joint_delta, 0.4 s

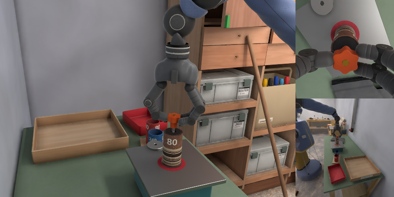R joints 135 18 -113 102 -74 40 -2, 701 0 1039, 0 0 -100, -99 13 0, 26, tips 0 -25 158, 15 24 159, -15 24 159. Torso joints 467. Camera 727 656 1338, 7 -94 -34, -100 -8 2

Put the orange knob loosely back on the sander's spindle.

R532471448498536526448512t500492501i500508502m500509501
